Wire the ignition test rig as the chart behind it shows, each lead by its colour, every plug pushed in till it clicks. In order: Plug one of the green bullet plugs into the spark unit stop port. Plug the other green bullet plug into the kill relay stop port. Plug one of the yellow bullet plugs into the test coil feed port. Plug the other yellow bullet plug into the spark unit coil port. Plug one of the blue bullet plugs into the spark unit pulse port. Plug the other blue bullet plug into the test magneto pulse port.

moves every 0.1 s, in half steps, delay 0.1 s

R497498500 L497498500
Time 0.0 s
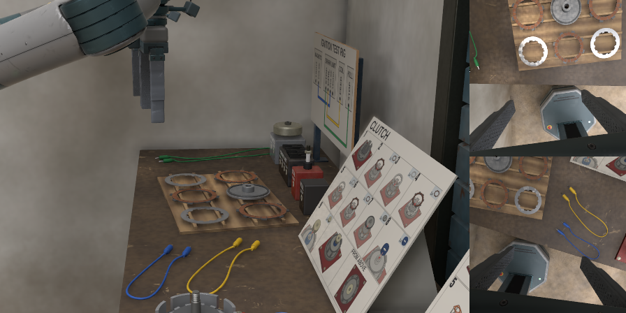C516 R459574590500600500525500403128e451519507 L443583673500600500525500403128e403528746

B501496500
B505485500
B509471500
B513457500
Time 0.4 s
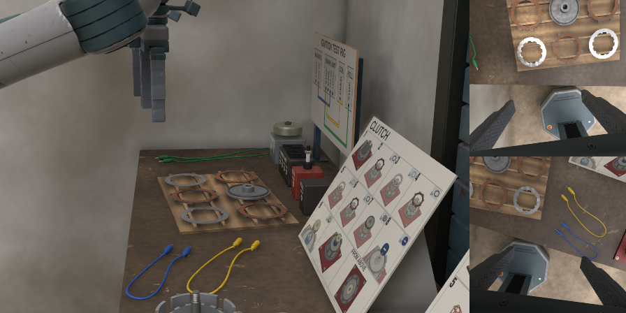C516 R460573589500600500525499403128e452519505 L444582671500600499525499403128e404528744

B516447500
B518442501
B518442501
B517446500
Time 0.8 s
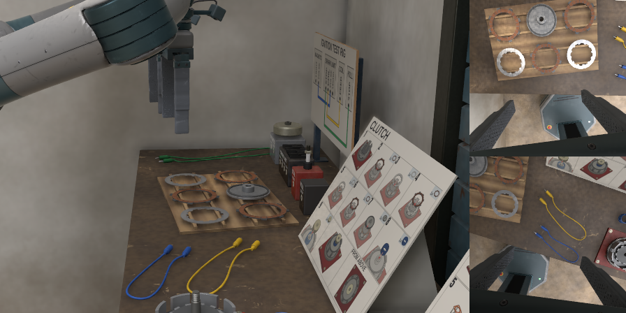C516 R473574567500600500525500403128e463519487 L457583649500600500525500403128e415528726

B515454500
B511466500
B506480500
hold
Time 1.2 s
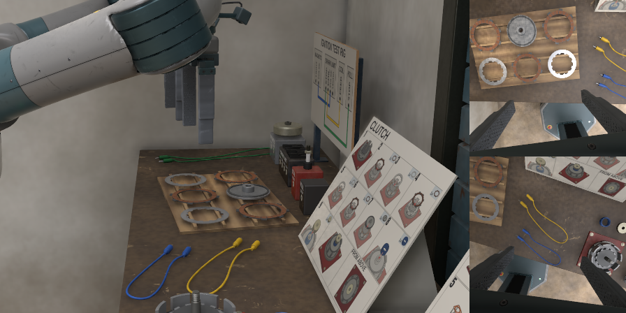C516 R484574551500600501525501403128e474519470 L467583633499600500526501403128e426528709

hold
hold
hold
hold
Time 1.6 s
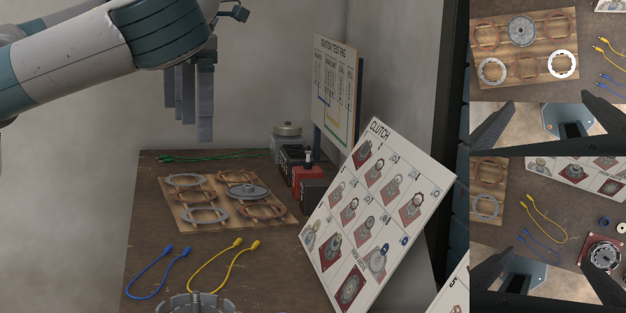C516 R483574553500600500525500403128e475519469 L467582635500600500526500403128e427528708

hold
hold
hold
hold
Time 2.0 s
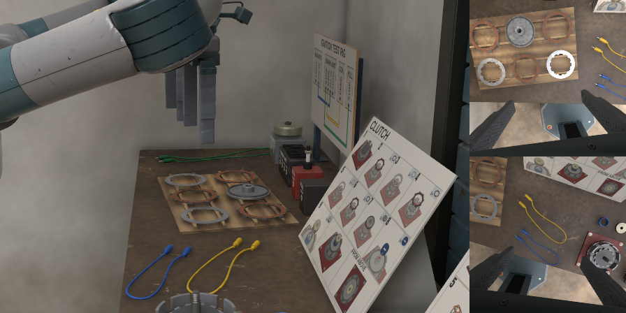C516 R483574551500600500525500403128e475519468 L467583634500600500526500403128e427528707

hold
L496500496497500503500
L492502491493498504500
L485504486488496505500e495508507
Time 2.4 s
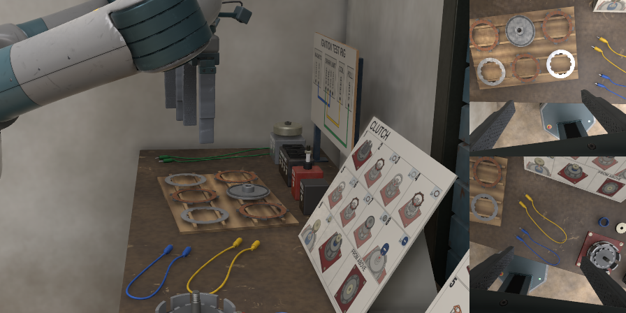C516 R483574552500600500525500403128e475519468 L467583633499600499526499403128e427528707

L481504482485494508500e491506511
L476504476480492510500e488508513
L475504469475492514500e488514516
L472502463469490517500e485516519
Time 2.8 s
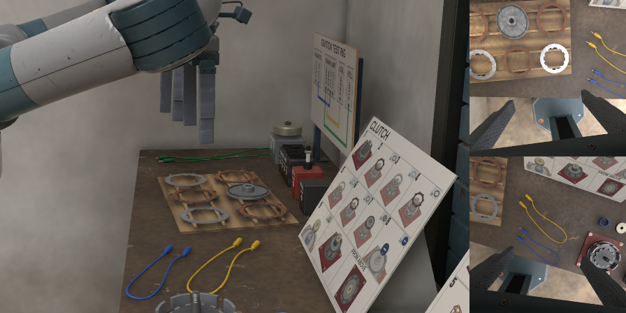C516 R483574552500600500525500403128e475519468 L464584630495599490529492405128e426529709

L470498457466486519500e482516522
L469492453460482522500e477520526
L469484447456478523500e473524530
L472474444452476524500e470522529
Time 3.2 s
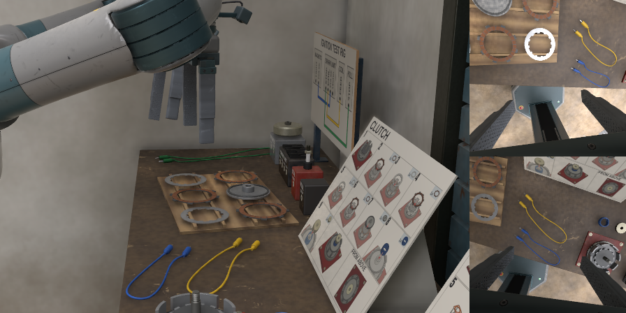C516 R483574552500600500525500403128e475519468 L460583623486594469539477411128e422532712

L479464444449472527500e468526531
L488452444446466529500e464524532
L500440446443462532500e463528533
L514428453439456533500e457528536
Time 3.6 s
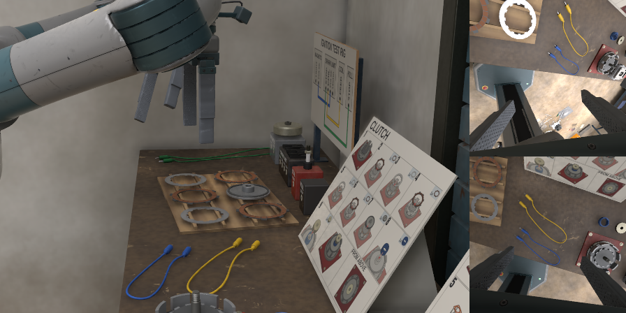C516 R483574552500600500525500403128e475519468 L457577613480578440558460429128e417535717

L532418464437450534500e454530535
L550410477437444537500e448532538
L570406497435440539500e445534538
L589406520435434541500e444536536
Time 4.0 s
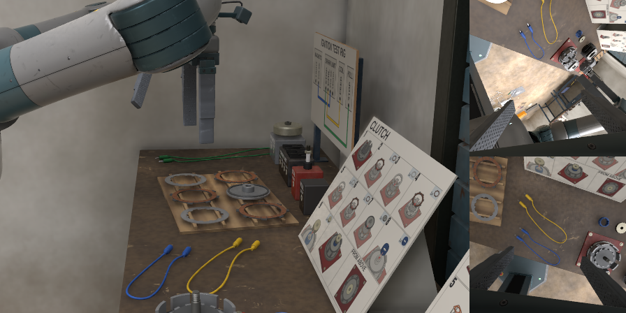C516 R483574552500600500525500403128e475519468 L463564607489548413582455465128e409539723

L609412548435430544500e443538535
L626424578435424547500e439534533
L638440610436420551500e433532533
L643464643439416554500e433534530
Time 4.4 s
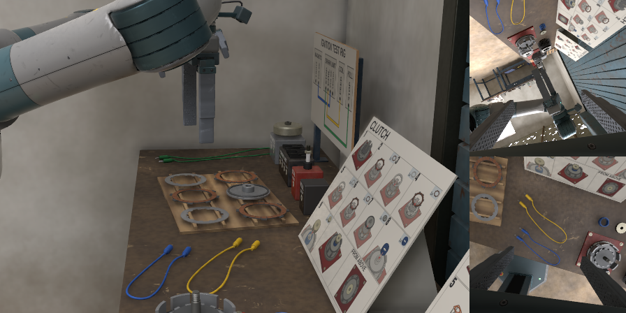C516 R483574552500600500525500403128e475519468 L481550616520513403596476517128e399544729

L643492673440414559500e427532530
L634524702441412560500e428534527
L617560728444410563500e425532524
L593594746446408569500e421528522
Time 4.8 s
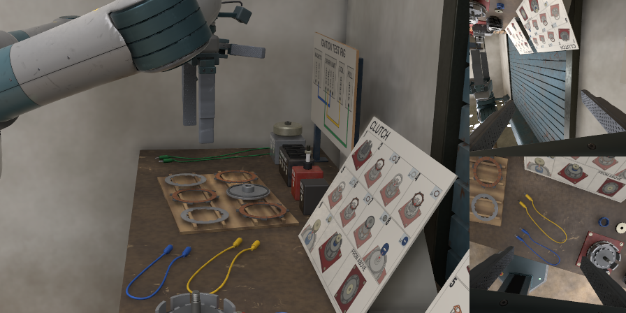C516 R483574552500600500525500403128e475519468 L505549645564496423576520562128e387549734

L562626757449410572500
L532648763452410572500e428524516
L511646766461412567500e441516509
L497630762475416562500e460510506
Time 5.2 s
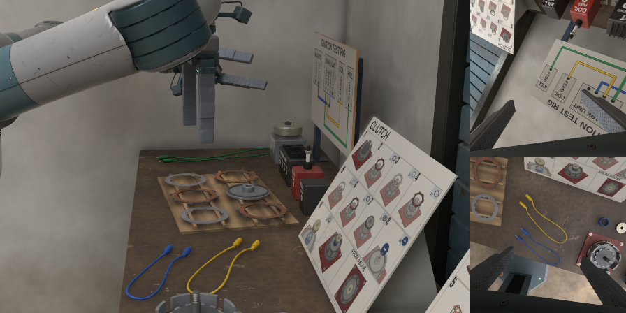C516 R483574552500600500525500403128e475519468 L516570689593512464521563575128e373553738

L484606750488422559500e476498503
L467592725496434559500e490494501
L452586690506446558500e507494499
L444586651516462560500e521494497
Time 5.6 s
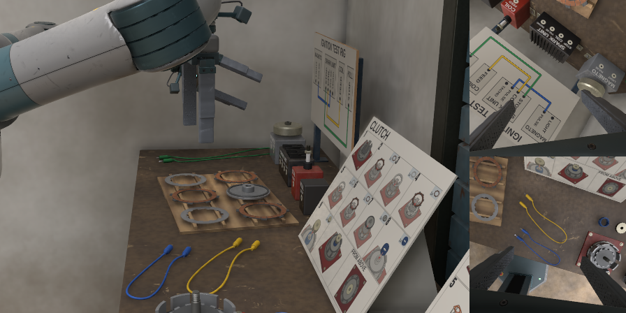C516 R483574552500600500525500403128e475519468 L512589730590543502467567566128e367553739

L441582617523478562500e529498496
L435576590522490564500e540496494
L428570569520498565500e540498494
L422562551516502563500e540502494
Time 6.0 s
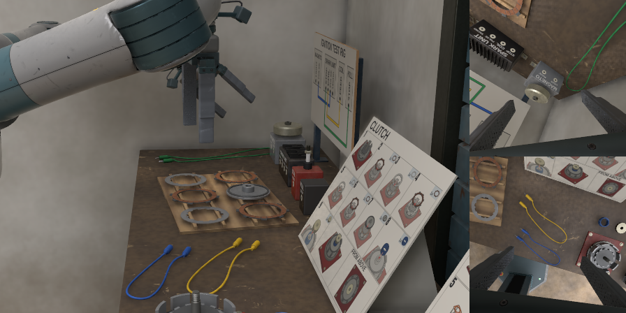C516 R483574552500600500525500403128e475519468 L502604750568570519438542566128e370553738

L417552536510506563500
L414546520503512561500
L414538509499516559500
L414528499495518555500e534504494
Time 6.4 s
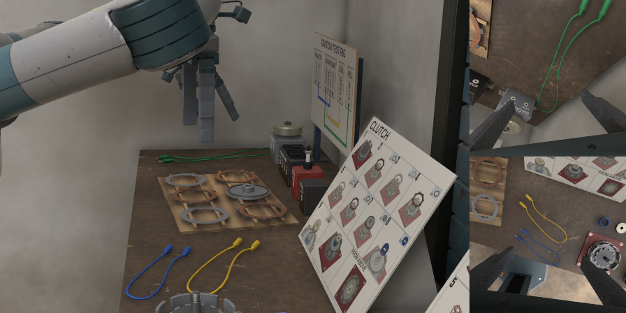C516 R483574552500600500525500403128e475519468 L488613757540589521431515571128e375552737

L417520491493520552500
L420514485489520547500
L425506481486520544500
L431500476483520542500
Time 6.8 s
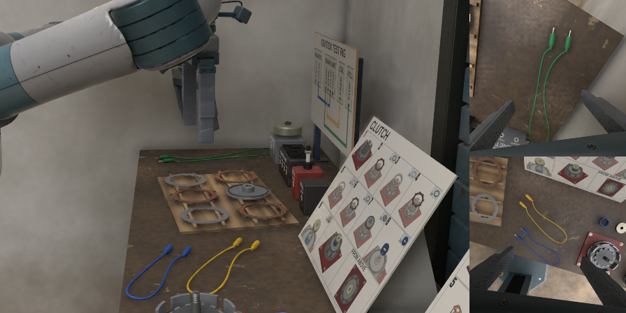C516 R483574552500600500525500403128e475519468 L474617756514598513437499578128e379553737

L435494475482522537500
L439490474481520533500e529508493
L446488476483520529500
L453486475483518526500
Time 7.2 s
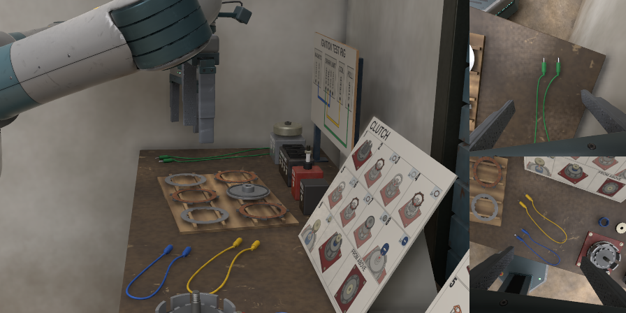C516 R483574552500600500525500403128e475519468 L463617752494600502448496585128e382552736

L459486478485516522500
L463484479485514519500
L468486483488512516500
L475488484489510512500
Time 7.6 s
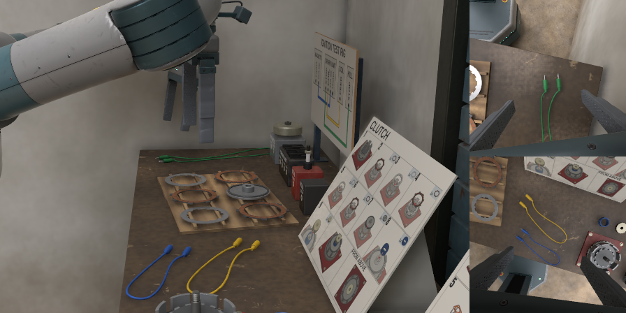C516 R483574552500600500525500403128e475519468 L456615748482598493457498590128e385553735

L482490489492506509500
L488492492
hold
L496496496
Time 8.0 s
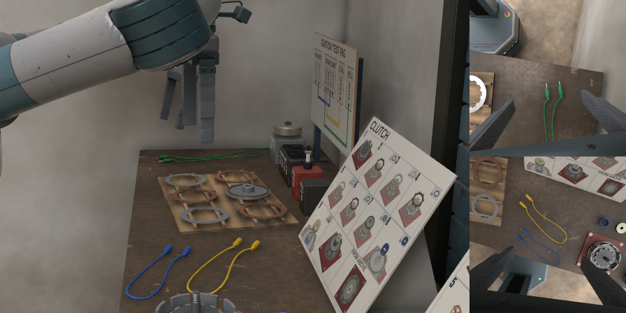C516 R483574552500600500525500403128e475519468 L454614747477597490460500592128e386553735

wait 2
L499498499500502500500
R499500496500500500486 L499498499500502500468
R501496483501502499500 L497508497
R506490465502504496470 L497524497500500500460
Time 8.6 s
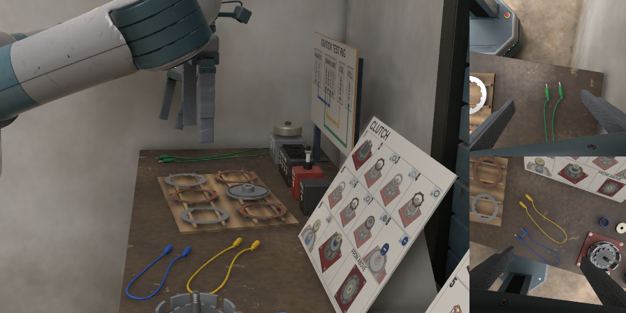C516 R483574552500600500525500403114e475519468 L454614747476597490461500592126e386553735

R514480434502508490500 L499550496500500500460
R520470405502512487469 L499574496500500500460
R524464382504514483500 L499584496500500500472
R527462374503516482480e428518401 L497580497500500500482
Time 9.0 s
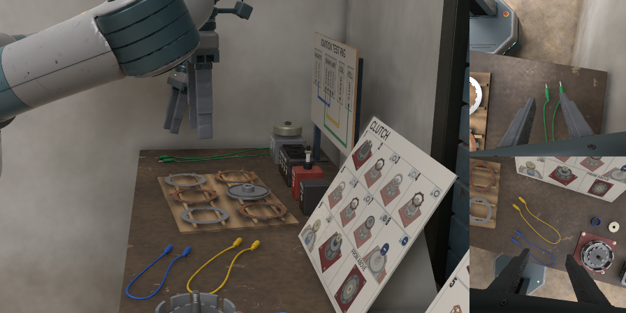C516 R485571543504600501522500402055e471520460 L454621747476596490461500592046e386556735

R526466381501516483500e432518414 L497562497
R522470395501514486492e439518428 L497544497
R518476420499510490500 L499526499
R511482443499506493500
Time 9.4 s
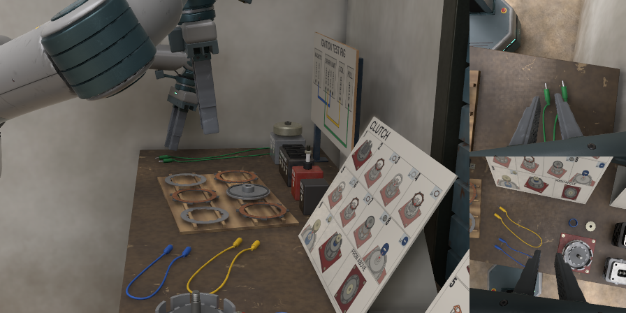C516 R490566524514599502513500401027e459524444 L453633746476596489461500592028e387561734

R505488466499504496500
R501494483
hold
hold
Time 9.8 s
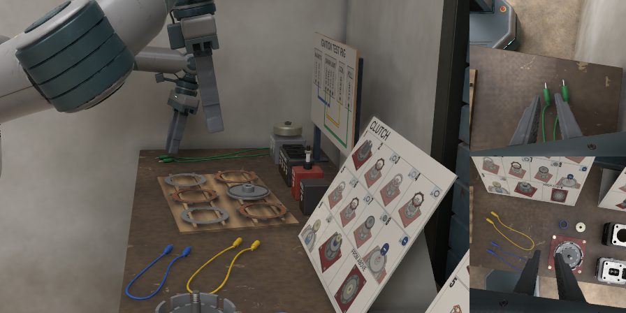C516 R492563516517599502510500400027e455526439 L454635746476596489461500592028e387561734

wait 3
R497498497 L497496497
hold
hold
L499496499
hold
hold
L495514497
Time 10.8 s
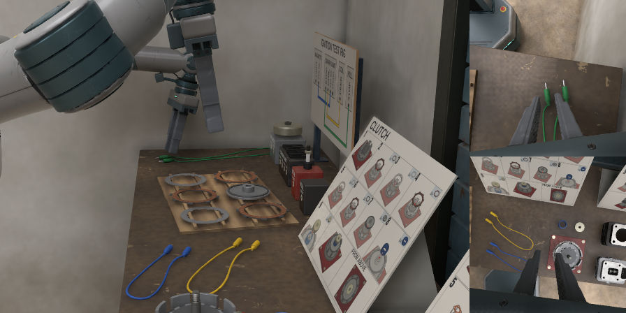C516 R492563516517599501510500400027e455526439 L453635746476596489461500592028e387561734

L492528494
L489538494
L492534494
L493520495
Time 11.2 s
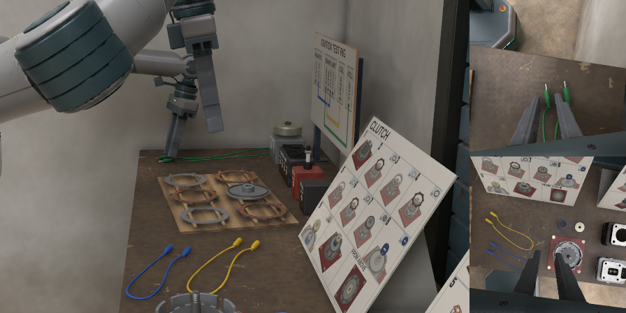C516 R492563516517599501510500400027e455526439 L453638746476596489461500592028e386563734

hold
hold
L499498499501500499472
hold
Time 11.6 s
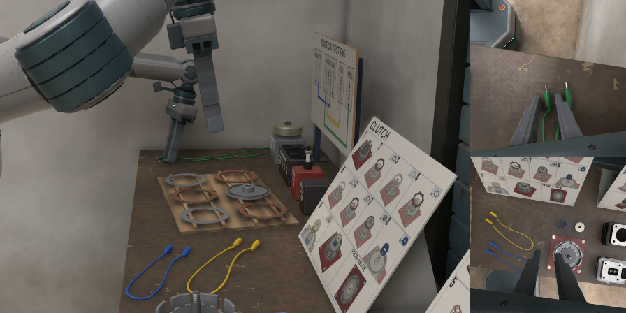C516 R492563516517599501510500400027e455526439 L452641745476596490461500592028e386564734

hold
hold
hold
hold
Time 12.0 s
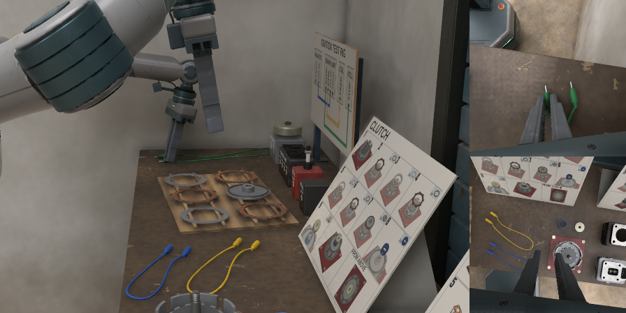C516 R492563516517599501510500400027e455526439 L452641745476597490461500592011e385564735

hold
L504472496500494500500
L512444492500486500500
L526404485500468500500e523464496
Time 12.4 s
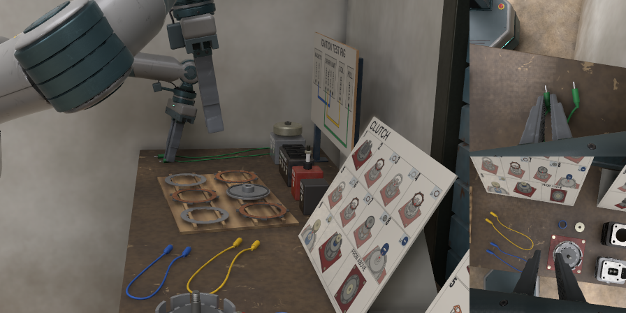C516 R492563516517599501510500400027e455526439 L452641745476597490460500592011e385564735

R497498497 L538382477499450501500e533454492
L556382469499432501500
L564404464499418501500
L572438460499412501500
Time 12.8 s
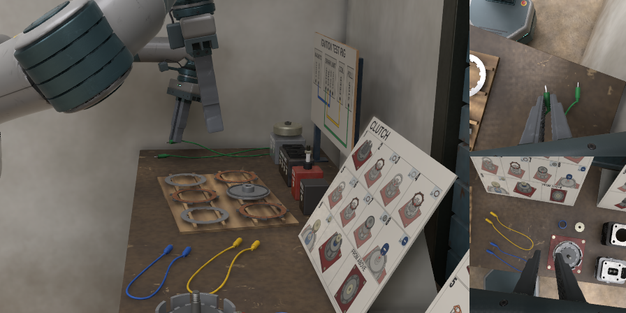C516 R492563516517599501510500400027e455526439 L458624742480597484439500579011e389557734

L573466462500408500500
R497498500 L575486461500408500500
L574494463500408500500
L574496463499408499500e523500493
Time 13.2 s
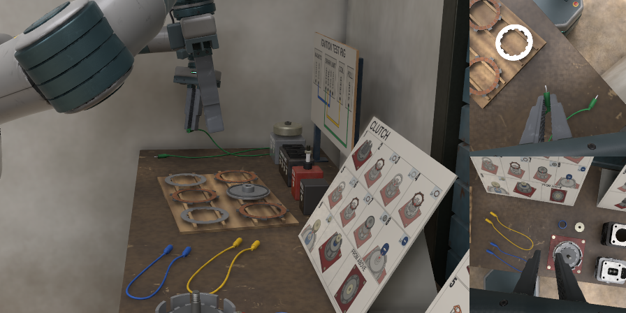C516 R492563516517599501510500400027e455526439 L471616736490596476407500537011e395555732

L576498465499408499500e519500491
L574498466499408499500e516498494
L574498466499408499500
L576498468499408499500
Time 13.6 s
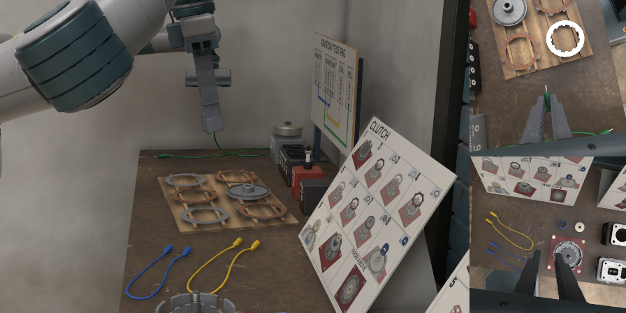C516 R492563516517599501510500400027e455526439 L484616730504596473401500485011e398555730

L576496468499408499500
L574496469499408499500
L573498470499408499500e529494488
L574500472499408499500
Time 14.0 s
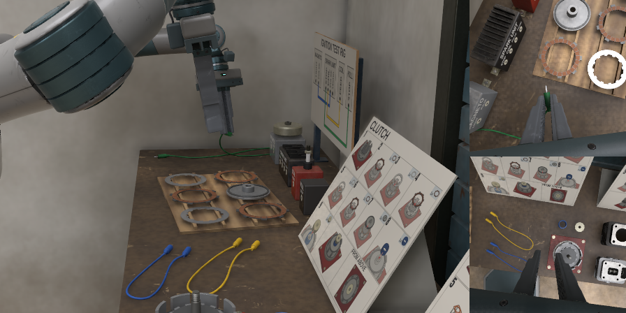C516 R492563516517599501510500400027e455526439 L497616725517596479423500436011e401556729

L574506472500408500500
L577524475501410499500
L578546476501414499500
L573570480500426497500
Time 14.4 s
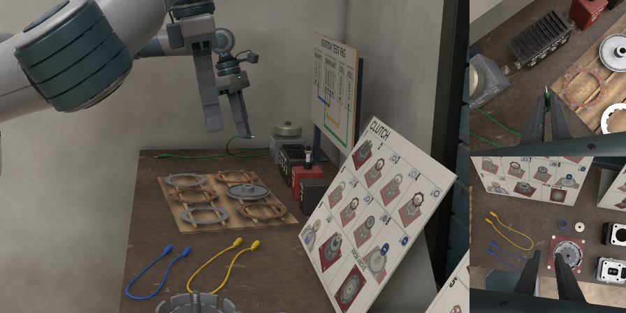C516 R492563516517599501510500400027e455525439 L510617721525596490466500406011e407555726

L563578484500440497500e562528458
L545572490500460497500
L529552496501474499500
L514528498
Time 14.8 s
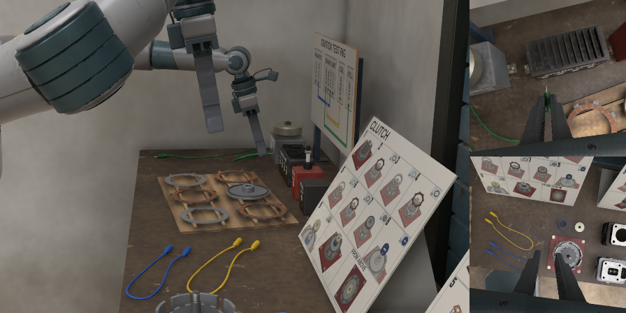C516 R492564516517599501510500400027e455526439 L521630718528596501504500400011e417559720

hold
hold
hold
hold
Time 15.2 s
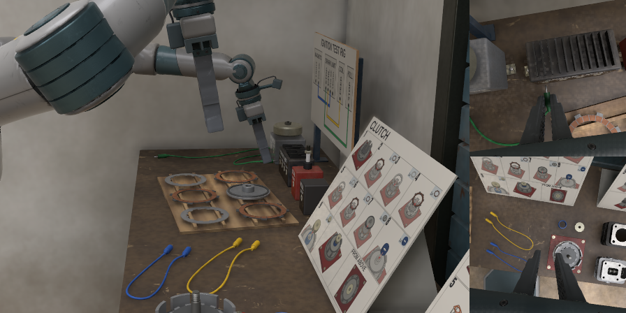C516 R492563516517598502510500400027e455526439 L523634718528596503509500400011e419561718

hold
hold
L496498501
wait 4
L499498499
L503500497500498500500
L507500496500496500500
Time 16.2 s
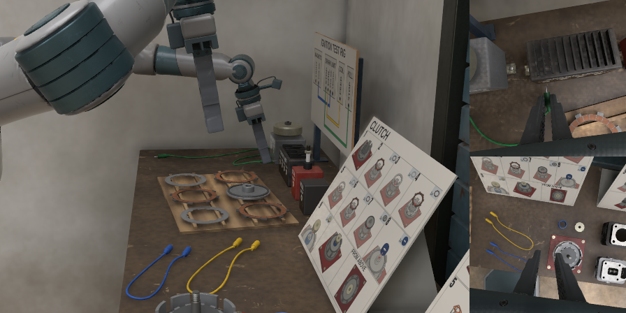C516 R492563516517599502510500400027e455526439 L523634718528596503509500400011e419561718

L510500496
L510498499
L510498499
L510496499
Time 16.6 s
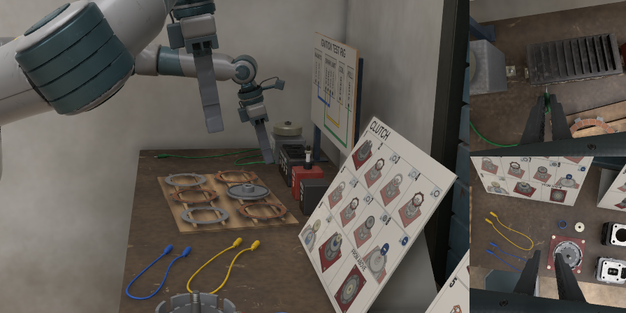C516 R492563516517599502510500400027e455526439 L525634718527596503511500401011e421561717

L511498501
L511496501
L514496501
L514496501
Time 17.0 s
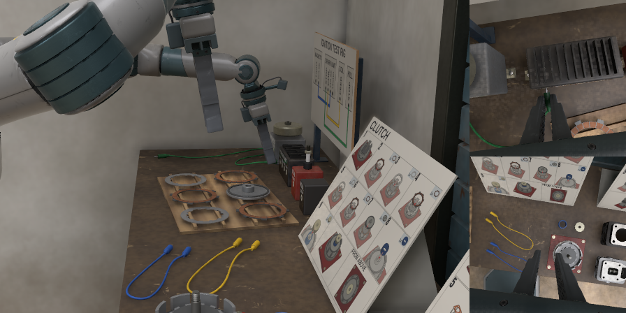C516 R492563516517598502510500400027e455526439 L527634718527596503511500401011e423561715

L514496501
L517498501
L520498501
L520498501
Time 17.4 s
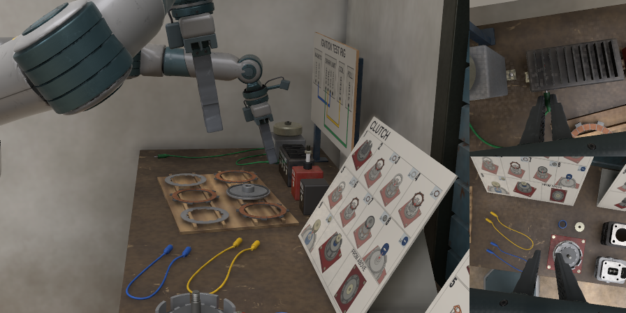C516 R491563516517598502510500400027e455526439 L528634718526597503511500401011e425561713

hold
hold
hold
L506498500
L500498500500500494513
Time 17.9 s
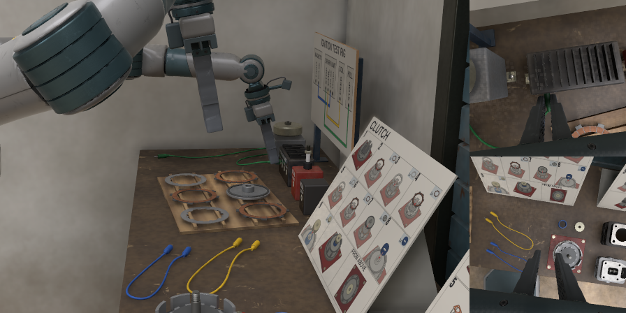C516 R491563516517598502510500400027e455526439 L529634718525597503511500401011e427562712

L499498499
hold
hold
L493490501499500499503
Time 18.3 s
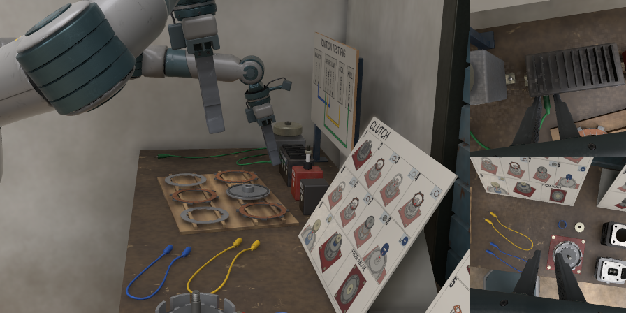C516 R492564516517599501510500400027e455526439 L529634717527596503510500401024e425562713

L487472501
L477454501500506500500
L455442510500528500500
L434444519499552501500e451476541
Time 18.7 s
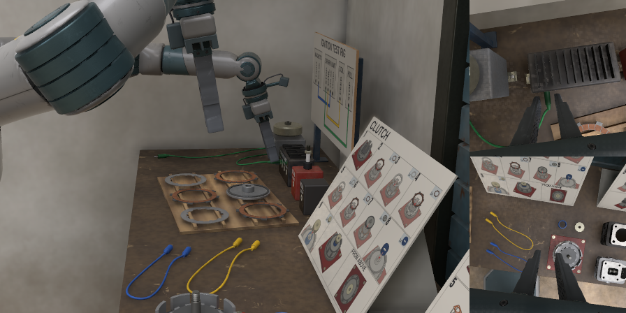C516 R492563516517599502510500400027e455526439 L528631718528596503510500401027e423560715

L419462529497574503500
L416480535497584503500
L414498536498590504500
L416502537498590504500
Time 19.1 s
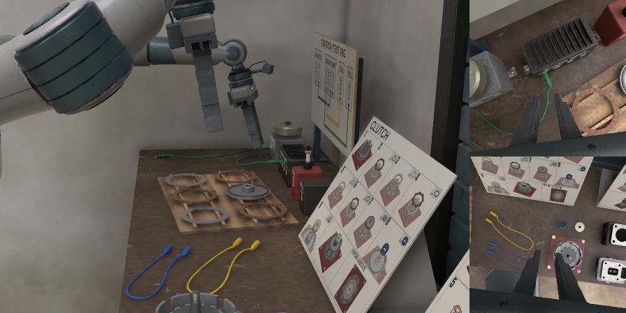C516 R491563516517598502510500400027e455526439 L516624722526596492474499403027e413557722

L416502537500592503500
L414500539500592503500e478500511
L413500540500592503500
L413500540501592504500
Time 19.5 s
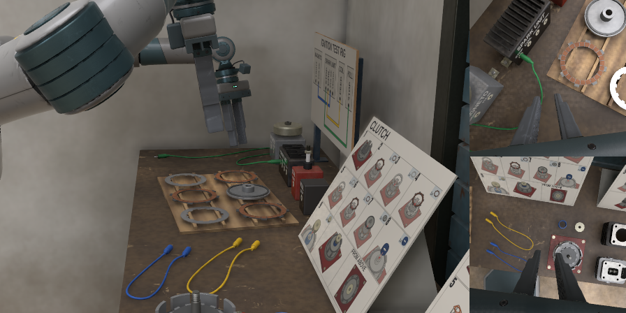C516 R492563516517599502510500400027e455526439 L502624728517597480429498430027e406559726

L411502541501590504500
L413502540503590503500
L412502543503590503500
L412500546503592503500e487492506
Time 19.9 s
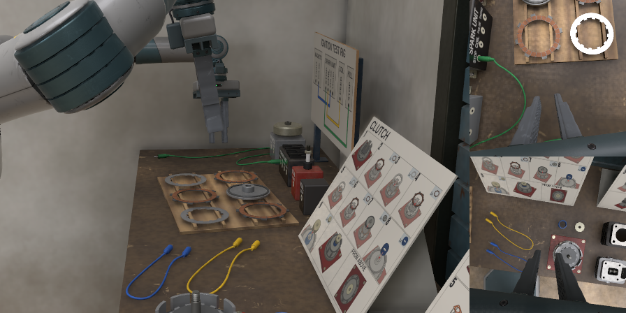C516 R492563516517599502510500400027e455526439 L487625735503597475403497476027e403559728

L412500546503592503500
L414500547503592503500
L415500546504590502500
L415502549504590502500
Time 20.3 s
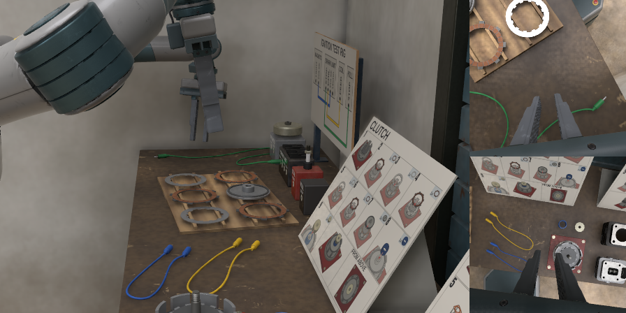C516 R492563516517599501510500400027e455526439 L473625743489597479404495529027e399558730

L415506549504590502500
L415512549504590502500e448496520
L421526546503582500500
L430538541503570500500
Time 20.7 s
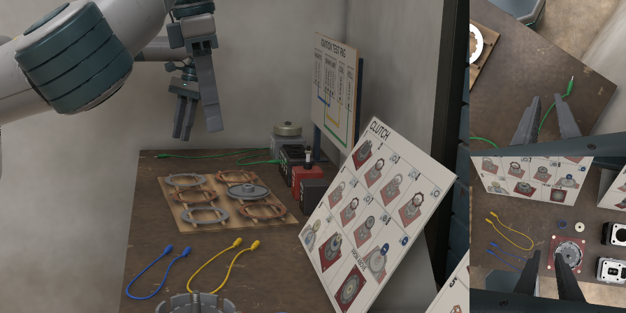C516 R492563516517599502510500400027e455526439 L459627751480597490432494573027e390558733

L447542531500550500500
L465538521500530500500
L482522510500514500500
L491510502
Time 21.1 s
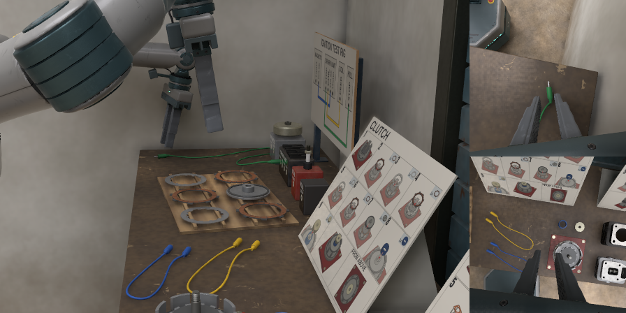C516 R491563516517599501510500400027e455526439 L449633757478597497460493591027e382559736

hold
hold
hold
hold
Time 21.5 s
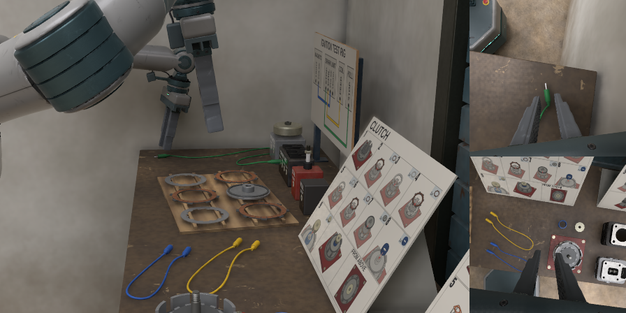C516 R492563516517599501510500400027e455526439 L448635758478597498462493592027e381560736

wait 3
L500496497
hold
hold
L496514498500500500491
L494528500
L492538499
L493532498
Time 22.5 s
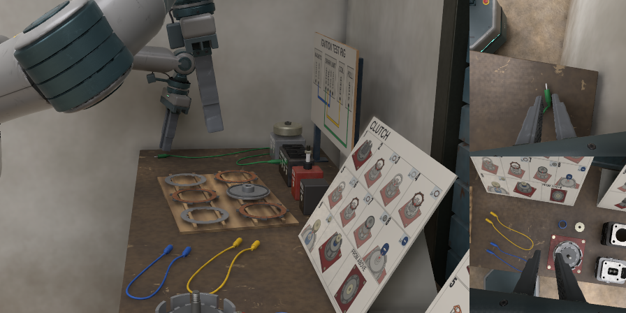C516 R492563516517599501510500400027e455526439 L448637758478597498462493592018e381560736

L493522498
hold
hold
L499498499501500499482
